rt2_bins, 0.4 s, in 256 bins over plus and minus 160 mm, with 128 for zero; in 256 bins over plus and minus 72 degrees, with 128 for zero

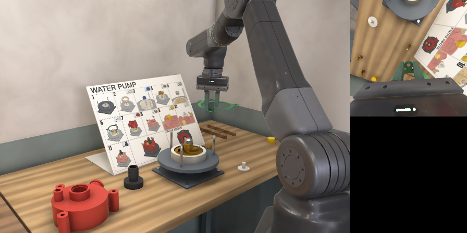R 464 -491 163, 0 -1 -100, 98 18 0, 23. Base. Camera 37 652 484, 43 -86 -28, -89 -46 1

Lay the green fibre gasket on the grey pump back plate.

0 111 206 128 128 128 128 255 128 128 128
